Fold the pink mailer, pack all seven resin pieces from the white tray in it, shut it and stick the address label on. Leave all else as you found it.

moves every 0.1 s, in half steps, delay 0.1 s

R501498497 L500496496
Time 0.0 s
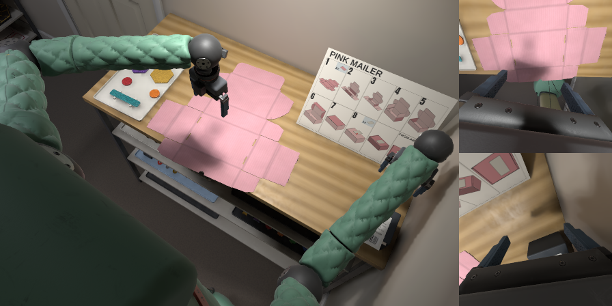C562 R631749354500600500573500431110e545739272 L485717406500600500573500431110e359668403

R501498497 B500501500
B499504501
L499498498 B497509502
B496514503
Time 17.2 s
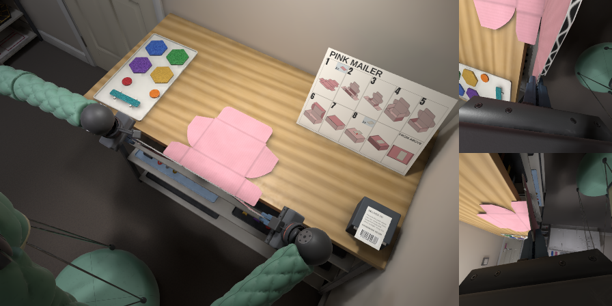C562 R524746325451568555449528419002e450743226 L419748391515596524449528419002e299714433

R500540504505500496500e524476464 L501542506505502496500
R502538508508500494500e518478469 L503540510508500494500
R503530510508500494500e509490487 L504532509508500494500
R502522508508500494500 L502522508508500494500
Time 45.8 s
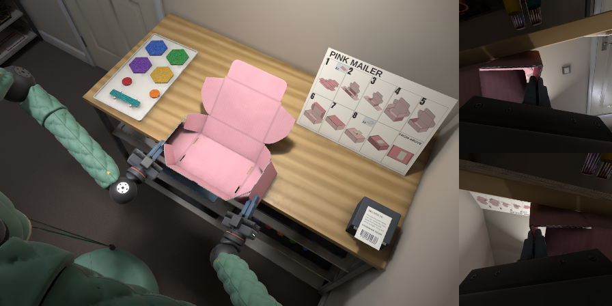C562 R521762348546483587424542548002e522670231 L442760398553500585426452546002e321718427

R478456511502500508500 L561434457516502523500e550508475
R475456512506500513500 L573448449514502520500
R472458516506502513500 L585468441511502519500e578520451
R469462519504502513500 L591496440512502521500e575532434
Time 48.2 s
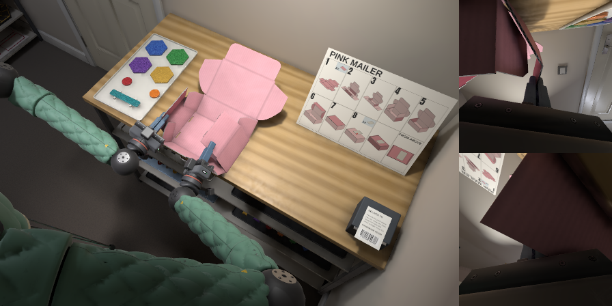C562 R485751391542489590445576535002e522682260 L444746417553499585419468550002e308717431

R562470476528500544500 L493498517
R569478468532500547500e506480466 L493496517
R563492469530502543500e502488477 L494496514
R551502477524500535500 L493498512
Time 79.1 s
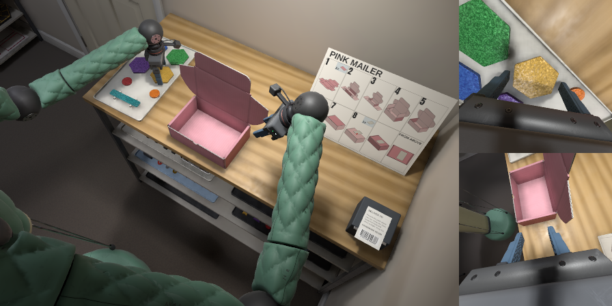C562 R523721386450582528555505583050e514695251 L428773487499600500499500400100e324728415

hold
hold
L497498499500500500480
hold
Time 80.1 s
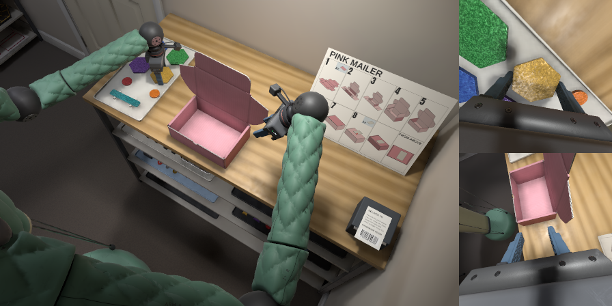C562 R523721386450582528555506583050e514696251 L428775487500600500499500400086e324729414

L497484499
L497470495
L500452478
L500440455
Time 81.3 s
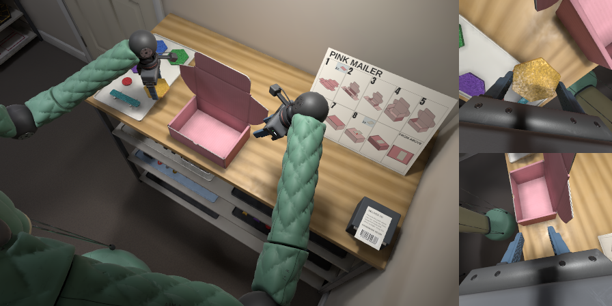C562 R523721386450582528555505583050e514696251 L433750445500600501497501400086e323739400

L587486419500502500500
L602492426500504500500
L603498429
L605500428
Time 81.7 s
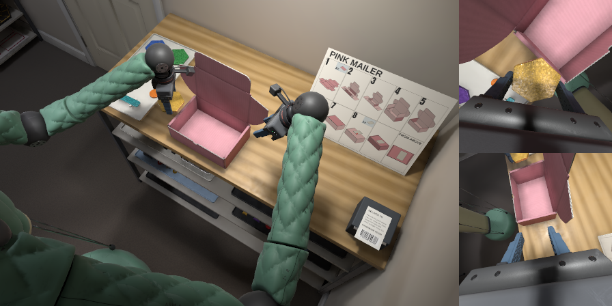C562 R523721386450582528555506583050e514696251 L450748430500600500496500400086e336738396

L603502429
L603502429499502498500
L602502430
R497496499 L592502437501502497500e584458485
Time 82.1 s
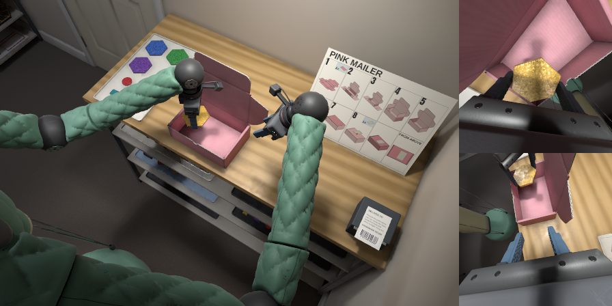C562 R523721386450582528555506583050e514696251 L473749415499600500495500400086e355733388

L567500456501502497500e558456514
L542498473e539462525
L518496487e526474516
Le516486506
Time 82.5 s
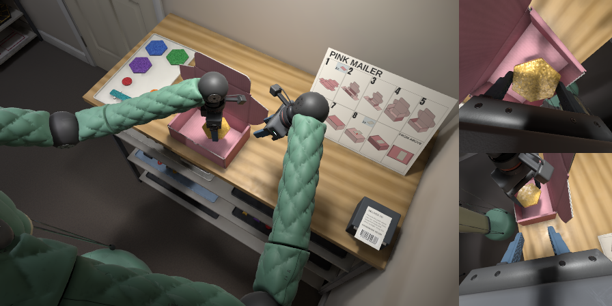C562 R523721386450582528555506583050e514696251 L490750404500600500493500400086e367726389

hold
hold
hold
hold
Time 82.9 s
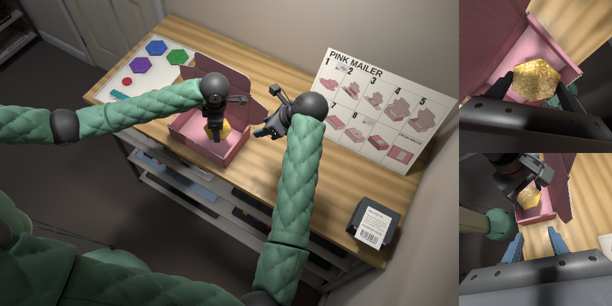C562 R523721386450582528555505583050e514696251 L489750404500600500493500400086e367726389

L501512502
L502528504500502500500
L501552502
L501570502
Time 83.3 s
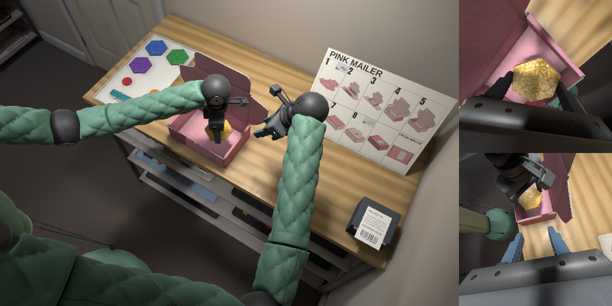C562 R523721386450582528555506583050e514696251 L490754404500600500492500400086e366726389

L500578500
L497572499
L497554499
L496536500
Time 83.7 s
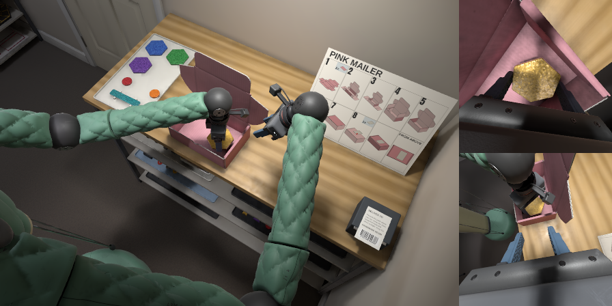C562 R523721386450582528555505583050e514696251 L491769404500600500492500400086e365728387

L497516499
L497508499500500500514
L497500499500500500512
hold
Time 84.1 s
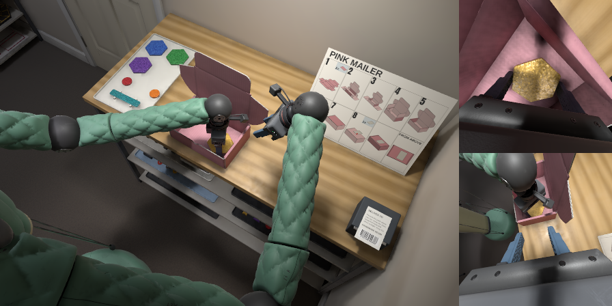C562 R523721386450582528555505583050e514696251 L491775404500600500492500400086e365729386

hold
hold
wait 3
L497486499
L497470499
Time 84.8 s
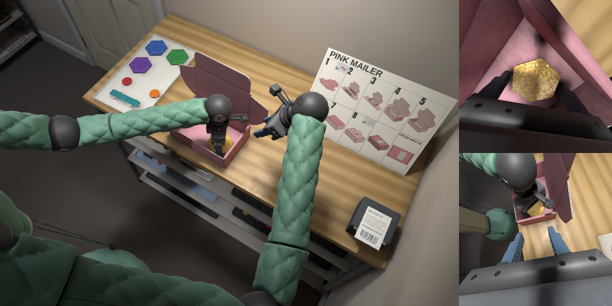C562 R523721386450582528555505583050e514696251 L491775404500600500492500400098e365729386

L497444499
L496420500
L486408507
L472410516
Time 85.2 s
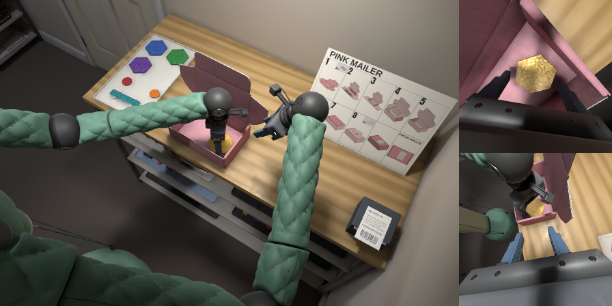C562 R523721386450582528555506583050e514696251 L491765404500600500492500400098e365728387

L445432534
L421454552501498502500
L402476564
L393484568500498500504
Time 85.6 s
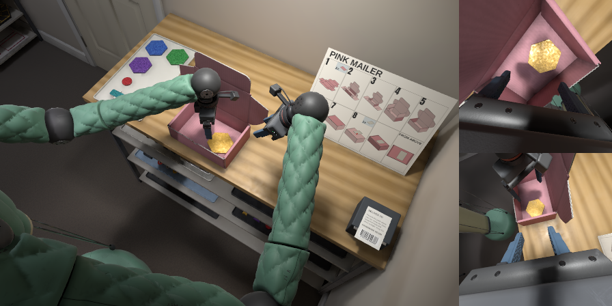C562 R523721386450582528555505583050e514696251 L481750411500600500493500400098e359728393

L391488569500496500500
L392488571
L391494569498498501497
L389496570498498501500e416500543
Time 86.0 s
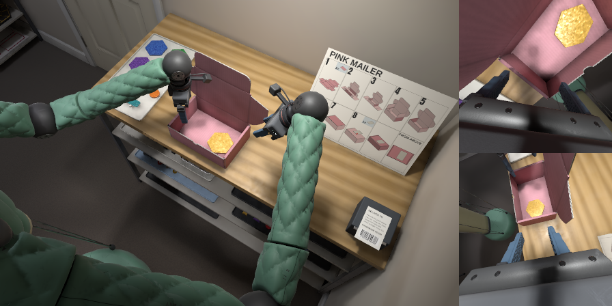C562 R523721386450582528555505583050e514696251 L458748426500600501495501400102e340733401

L394500574500496500500e402474577
L401502580e393442613
L414506589501498502500e404424614
L422508600498496501500e429438582
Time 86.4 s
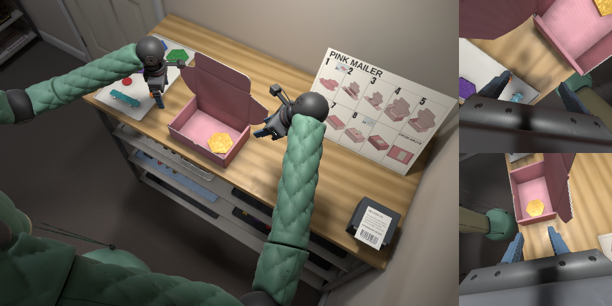C562 R523721386450582528555505583050e514696251 L437748441500600501497501400099e317729417

L436510605
L442512609500498500500
L445512610500498500500
L443512615500496500504
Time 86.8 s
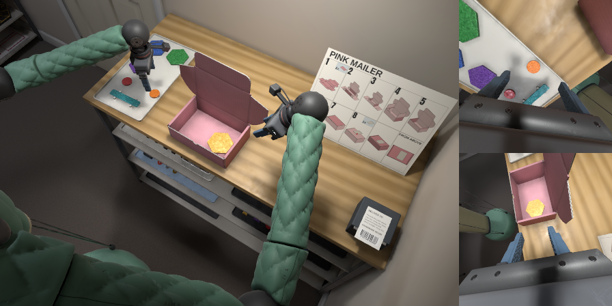C562 R523721386450582528555506583050e514696251 L423751464500600500499500400099e303719429

L442512613
L443514610502498499500
L447520602502496499500
L458524583502498499497
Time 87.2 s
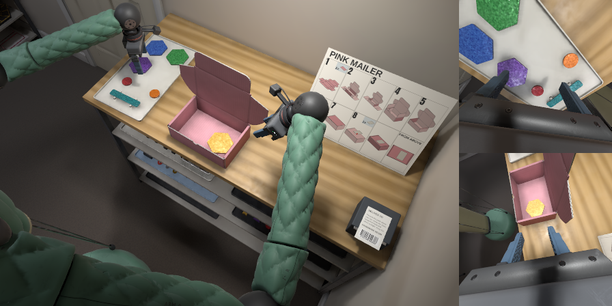C562 R523721386450582528555505583050e514696251 L411754488500600500501500400103e296713434

L474526551
L484522526500498500500
L491514509
hold
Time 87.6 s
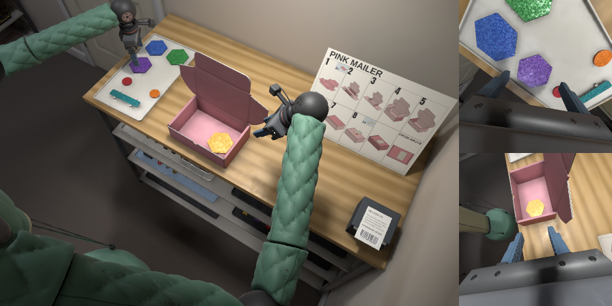C562 R523721386450582528555506583050e514696250 L405760501500600500502500400100e295711436

hold
hold
hold
hold
L497508499502502499500
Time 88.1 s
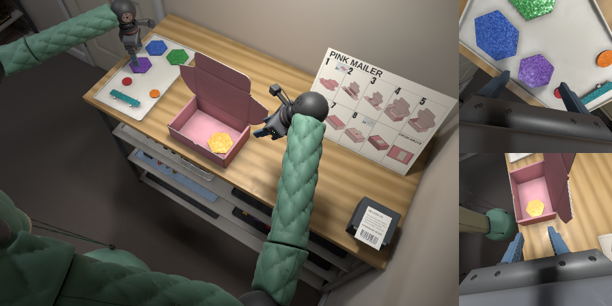C562 R523721386450582528555506583050e514696251 L405761501500600500503500400100e295711436

L495520498
L492536497500504500500
L492548497
L494546496500502500500
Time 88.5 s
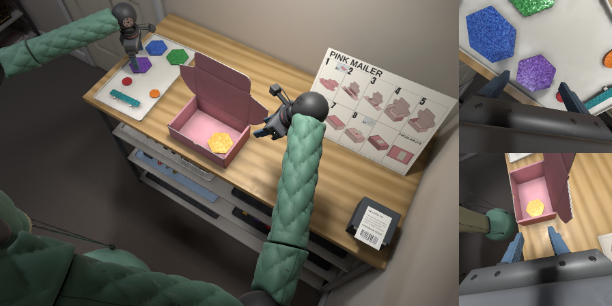C562 R523721386450582528555505583050e514696251 L404767501500600500500500400100e295712435

L496536497
L497520499
L497510499
hold
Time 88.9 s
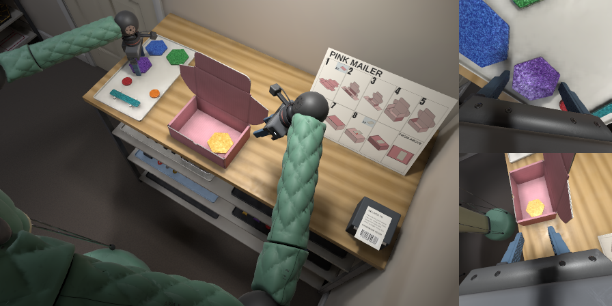C562 R523721386450582528555506583050e514696251 L404774501500600500500500400100e295714433

L499500498
L497498499500500500480
hold
hold
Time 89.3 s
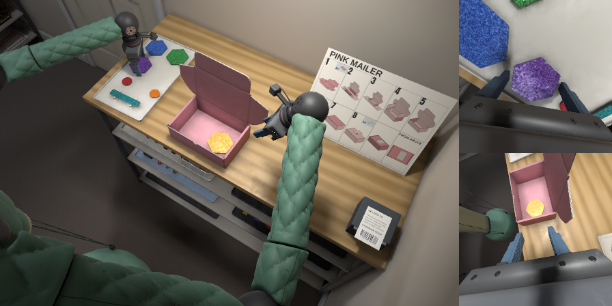C562 R523721386450582528555505583050e514696251 L404775501500600500500500400096e296715433

hold
hold
L497496499500500500492
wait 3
L499486498
L500472496
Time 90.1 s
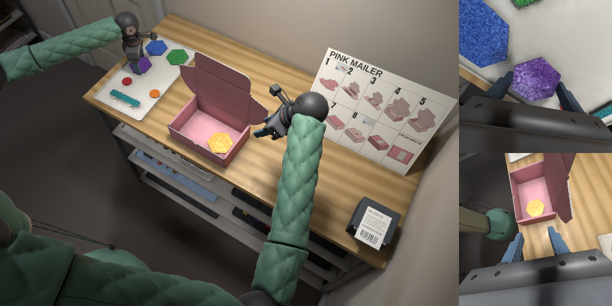C562 R523721386450582528555506583050e514696251 L404774501499600500500500400086e296715433

L507456483
L516446463
L528448435499502498500
L540454414
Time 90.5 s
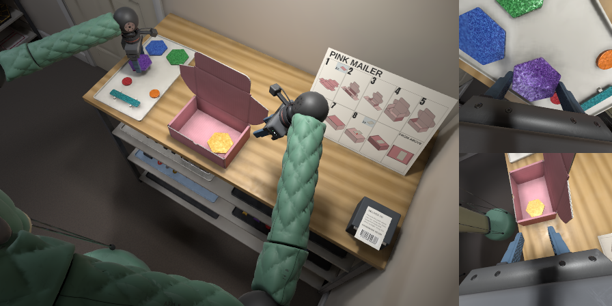C562 R523721386450582528555506583050e514696250 L407764493500600500499500400086e295714433

L548462398500502500500
L552464392500502500500
L552466392498504501500
L552464392
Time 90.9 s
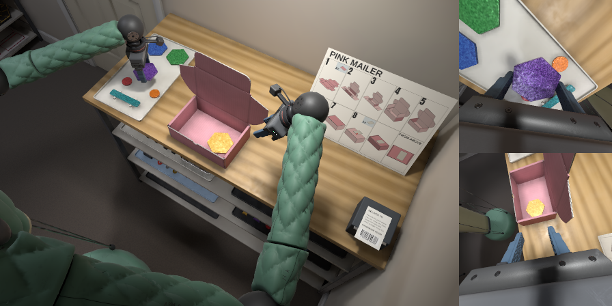C562 R523721386450582528555506583050e514696251 L417758474500600501498501400086e298718430

L552464392500502500500
L552466392500502500500
L557470394e565510482
L566474403497502499500e567486505
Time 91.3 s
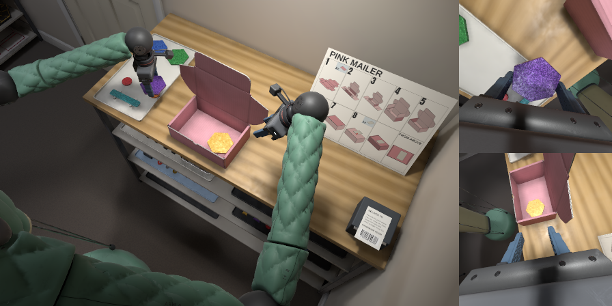C562 R523721386450582528555506583050e514696251 L429751451500600501496501400086e306722426

L580480414499504498500e580478508
L591488427e597488493
L597494430500502500500
L600498431500502500500
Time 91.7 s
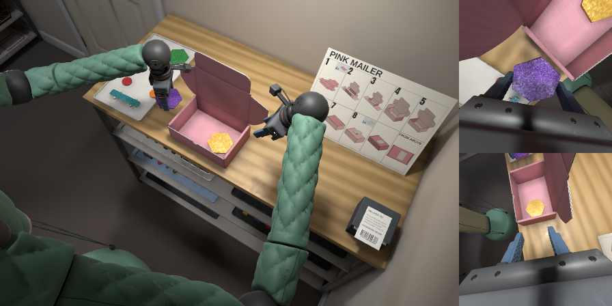C562 R523721386450582528555506583050e514696251 L450748432500600500494500400086e326720424

L597502435
L586506440499502498500
L565504455
L538502473501502497500
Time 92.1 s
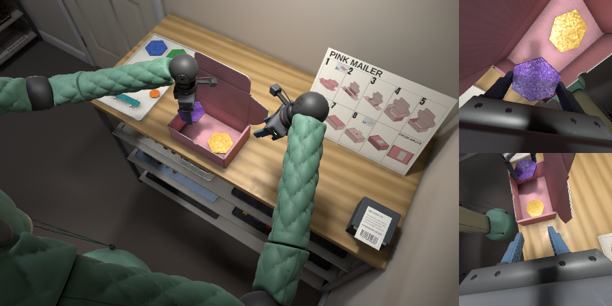C562 R524721386450582528555506583050e514696251 L467750420499600500493500400086e341719418

L516500488
hold
L497496499500500500500
hold
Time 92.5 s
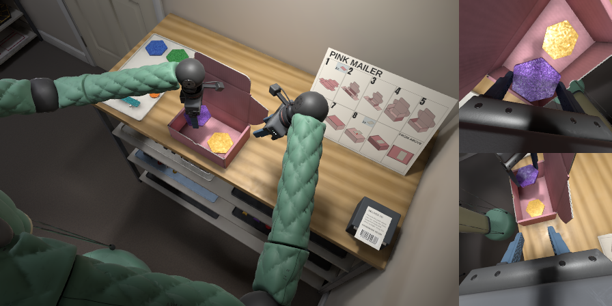C562 R523721386450582528555505583050e514696251 L471750418500600500492500400086e346719416

L497498499
L495510498
L494526496500498500500
L492552497
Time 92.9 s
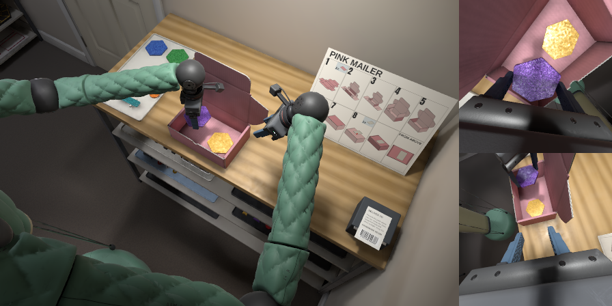C562 R524721386450582528555506583050e514696251 L471752418500600500492500400086e346719416

L492572497
L495578498
L496572497
L496556497
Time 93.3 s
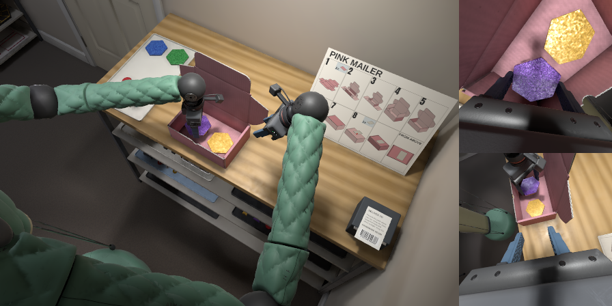C562 R523721386450582528555505583050e514696251 L470767417500600500493500400086e344723413

L497534499
L498518501
L497508499500498500514
L497500499500498500512
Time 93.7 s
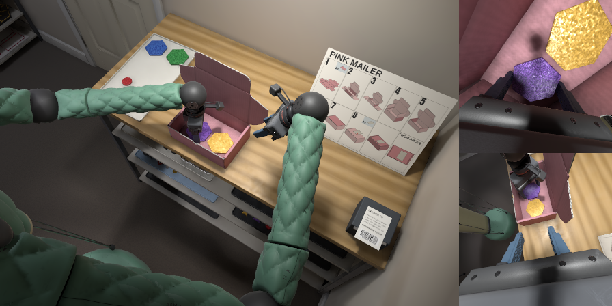C562 R523721386450582528555505583050e514696251 L470775417500600500493500400086e343725410

hold
hold
hold
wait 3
L496486500
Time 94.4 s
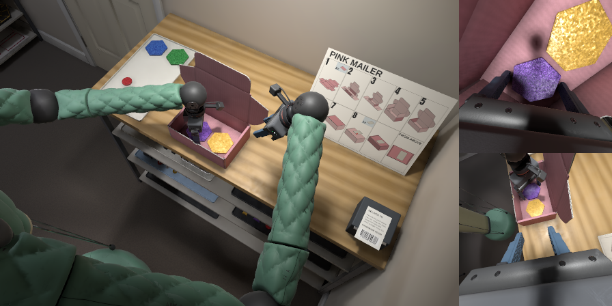C562 R523721386450582528555506583050e514696251 L470775417500600500494500400098e343725410

L496472500
L497446499
L497424499
L489408505
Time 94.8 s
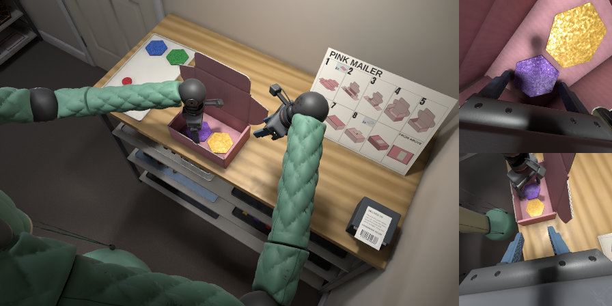C562 R523721386450582528555506583050e514696251 L470770417500600500494500400098e343725411

L476406514
L450424529
L425444543
L405470556500498500500e430492539
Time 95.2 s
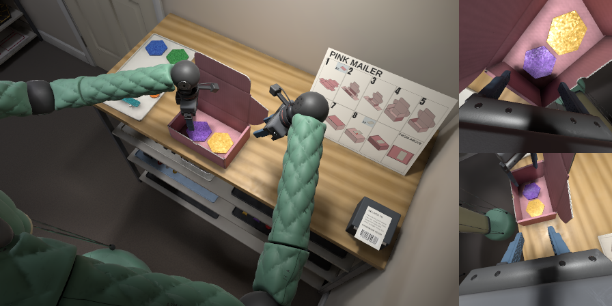C562 R523721386450582528555505583050e514696251 L465752420500600501494501400098e340721417

L397482562498498501504
L397494566498498501500e412474552
L403498570500498500497e414464556
L421502583e433466546
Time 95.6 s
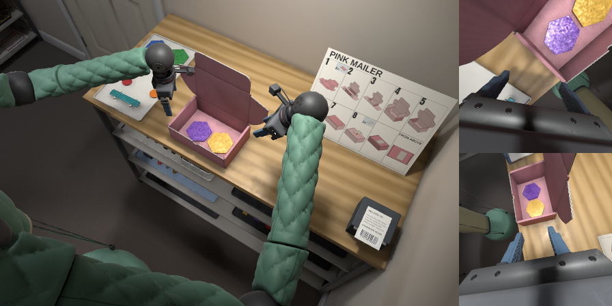C562 R523721386450582528555505583050e514696251 L445748433500600500495500400102e321719426

L449506592498498501500
L479508606498496501500
L500510614
L508512621502498499500
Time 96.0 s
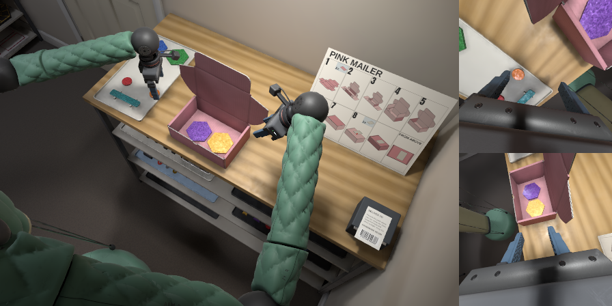C562 R523721386450582528555505583050e514696251 L433749453500600500497500400099e309713434

L511510624502498499500
L510508620
L511508622502498499500
L510510620
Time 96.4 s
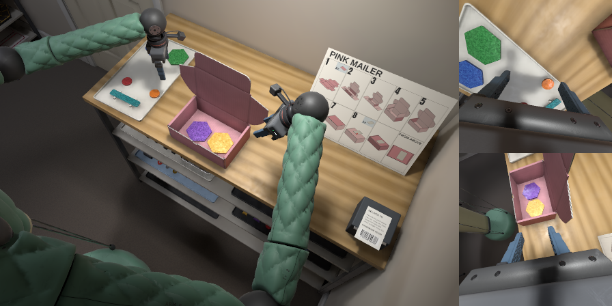C562 R523721386450582528555506583050e514696251 L436752479500600499498499400099e316706439

L512510619502498499504
L511516604502498499500
L508524590
L505526555502498499500
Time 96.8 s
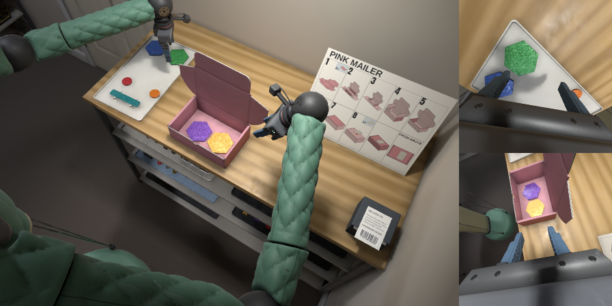C562 R523721386450582528555506583050e514696251 L439756504500600499500499400102e327698442

L501522529502498499497
L497512508
L496500502
hold
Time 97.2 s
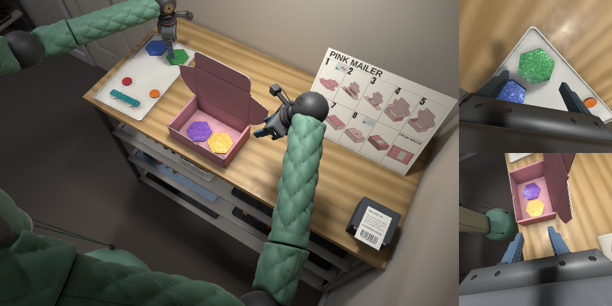C562 R523721386450582528555506583050e514695250 L440761512500600499501499400100e333695442

hold
hold
hold
hold
hold
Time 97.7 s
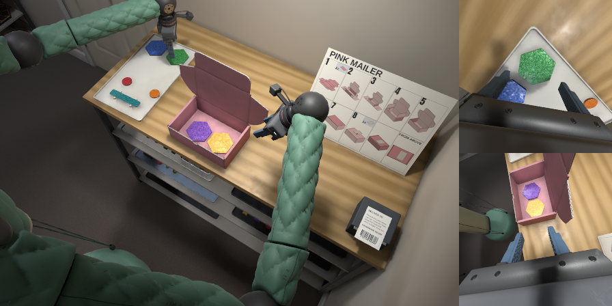C562 R523721386450582528555506583050e514696250 L440761512500600500501500400100e334695442

hold
hold
L496496497
hold
L496496497
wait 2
L495508498
L495520498
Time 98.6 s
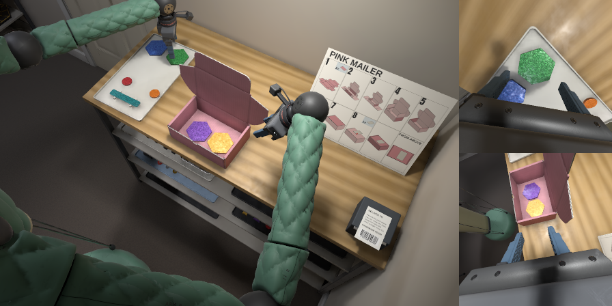C562 R523721386450582528555506583050e514696250 L440761512500600500501500400100e333695442

L494538496502502499500
L495546498
L494548496
L496536497500500500500
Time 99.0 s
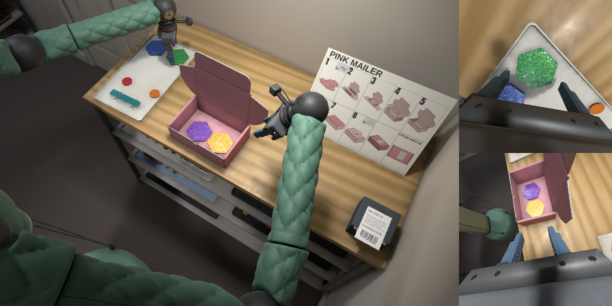C562 R523721386450582528555505583050e514696250 L439768512500600500500500400100e334697440

L498522496
L497510499
hold
hold
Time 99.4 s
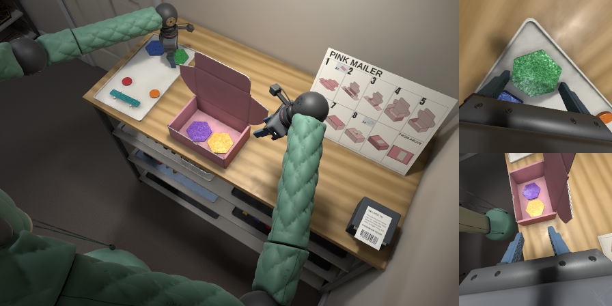C562 R523721386450582528555506583050e514696250 L439775512500600500500500400100e336699438

L497496499500500500480
hold
hold
hold
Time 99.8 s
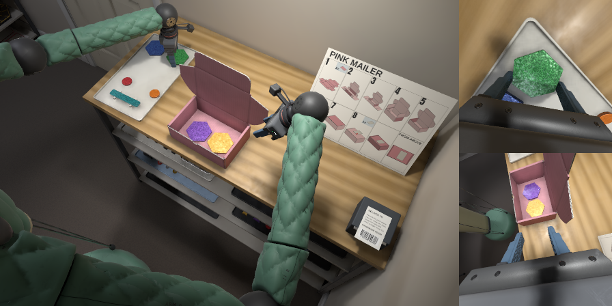C562 R523721386450582528555505583050e514696250 L439775512500600500500500400086e336699438

hold
L496496497500500500492
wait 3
L497484499
L496470495e516482506
L495454480
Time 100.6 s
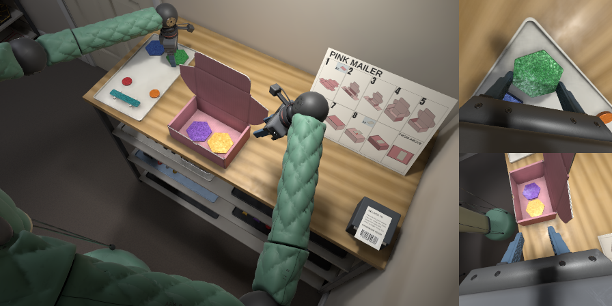C562 R523721386450582528555506583050e514696250 L439774512499600500500500400086e336699439

L492448457
L491450427
L487456402499502498500
L485466387
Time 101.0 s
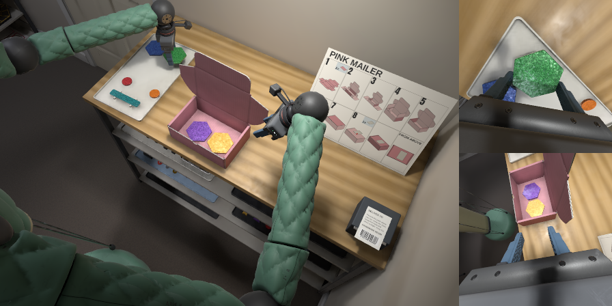C562 R523721386450582528555506583050e514696250 L438764503500600501500501400086e326700440

L486468380498502501500
L486468380
L487468377e477524485
L485470378497502499500
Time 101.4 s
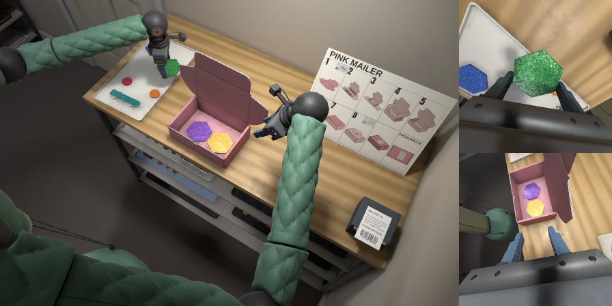C562 R523721386450582528555505583050e514696251 L435756476500600501498501400086e312710436

L486468376
L491470382498502501500
L502472386
L528478397
